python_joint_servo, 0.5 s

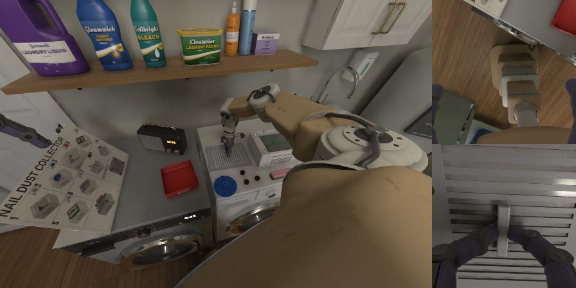R joints 79 43 -121 49 -54 17 -42, 425 -505 19, 1 0 -100, -83 56 0, 5, tips 0 -12 145, 0 9 146. L joints 156 -10 -146 73 -33 80 -88, 398 95 486, 0 0 -100, 0 -100 0, 126, tips 0 75 146, 0 -74 147. Torso joints 622. Base. Head -45 44. Camera 75 -61 645, 51 -51 -70, -71 -71 0
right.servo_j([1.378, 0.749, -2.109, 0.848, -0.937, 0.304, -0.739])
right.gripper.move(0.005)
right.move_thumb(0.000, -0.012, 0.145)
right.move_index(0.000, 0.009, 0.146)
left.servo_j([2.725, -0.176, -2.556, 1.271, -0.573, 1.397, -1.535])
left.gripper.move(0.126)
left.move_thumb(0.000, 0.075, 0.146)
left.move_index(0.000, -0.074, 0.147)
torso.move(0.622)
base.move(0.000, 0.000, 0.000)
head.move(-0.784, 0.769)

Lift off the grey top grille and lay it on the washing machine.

right.servo_j([1.375, 0.744, -2.112, 0.834, -0.934, 0.311, -0.744])
right.gripper.move(0.000)
right.move_thumb(0.000, 0.003, 0.138)
right.move_index(0.000, -0.014, 0.134)
left.servo_j([2.724, -0.176, -2.556, 1.270, -0.573, 1.397, -1.535])
